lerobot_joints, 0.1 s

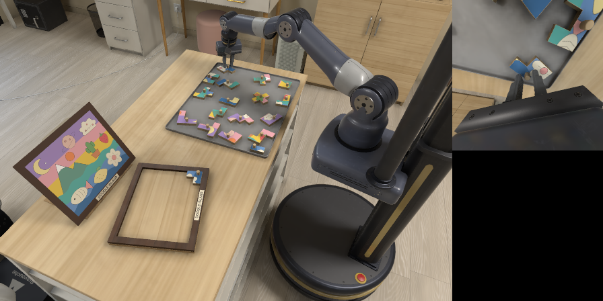R joints 14 76 25 -4 72 31, 734 -181 834, 10 -9 -99, 69 72 0, 23. Torso joints 476. Base. Camera 3 943 1645, 38 -58 -72, -84 -55 0
{"j1.pos": 13.9, "j2.pos": 75.7, "j3.pos": 25.2, "j4.pos": -3.8, "j5.pos": 72.3, "j6.pos": 30.6, "grip.pos": 21, "t1.pos": 475.8, "forward.pos": 0.0, "left.pos": 0.0, "turn_left.pos": 0.0}

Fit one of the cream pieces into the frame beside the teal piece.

{"j1.pos": 14.0, "j2.pos": 75.9, "j3.pos": 25.1, "j4.pos": -3.8, "j5.pos": 72.1, "j6.pos": 30.6, "grip.pos": 20, "t1.pos": 475.8, "forward.pos": 0.2, "left.pos": 0.0, "turn_left.pos": 0.0}
